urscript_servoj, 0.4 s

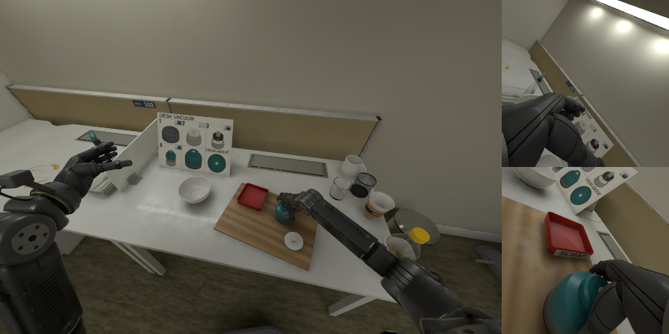R joints 22 34 -38 89 28 -53 20, 538 -203 53, -2 0 -100, 97 24 -2, 81, tips 12 -21 98, 18 100 98, 3 101 99, -11 100 96, -24 96 80. L joints 7 19 22 144 38 -70 86, 477 253 459, 67 -73 -11, -73 -68 4, 81, tips 13 10 103, 18 -89 104, 3 -89 105, -11 -90 102, -24 -88 86. Torso joints 794. Base. Camera 135 -10 719, 72 -8 -69, -11 -99 0
servoj([0.3810, 0.5982, -0.6691, 1.5558, 0.4938, -0.9305, 0.3556]) # right
rq_move(0) # right
set_thumb([0.012, -0.021, 0.098]) # right
set_index([0.018, 0.100, 0.098]) # right
set_middle([0.003, 0.101, 0.099]) # right
set_ring([-0.011, 0.100, 0.096]) # right
set_little([-0.024, 0.096, 0.080]) # right
servoj([0.1174, 0.3250, 0.3800, 2.5094, 0.6662, -1.2183, 1.5043]) # left
rq_move(0) # left
set_thumb([0.013, 0.010, 0.103]) # left
set_index([0.018, -0.089, 0.104]) # left
set_middle([0.003, -0.089, 0.105]) # left
set_ring([-0.011, -0.090, 0.102]) # left
set_little([-0.024, -0.088, 0.086]) # left
set_torso([0.794])
set_base([0.000, 0.000, 0.0000])

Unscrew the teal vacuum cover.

servoj([0.3092, 0.3137, -0.5187, 1.5512, -0.1387, -1.3380, 1.0693]) # right
set_thumb([0.013, -0.011, 0.103]) # right
set_index([0.018, 0.089, 0.104]) # right
set_middle([0.003, 0.089, 0.105]) # right
set_ring([-0.011, 0.090, 0.102]) # right
set_little([-0.023, 0.087, 0.086]) # right
servoj([0.1172, 0.3240, 0.3785, 2.5100, 0.6642, -1.2183, 1.5045]) # left
set_base([0.000, 0.000, 0.0002])
